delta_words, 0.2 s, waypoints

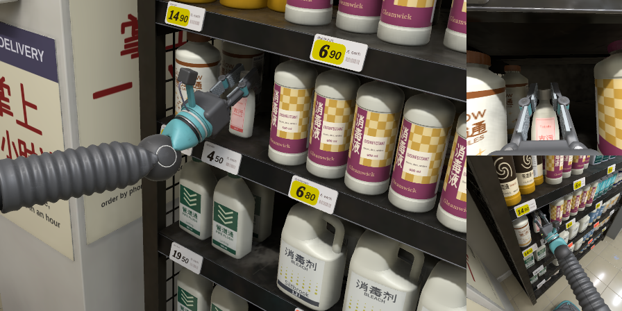R 37 335 1040, 62 -44 65, 73 0 -69, 24. Camera 1385, 2 43 90, 100 -5 0

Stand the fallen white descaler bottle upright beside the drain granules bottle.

R left 5 down 2 near 2 tipaway 0 open 22
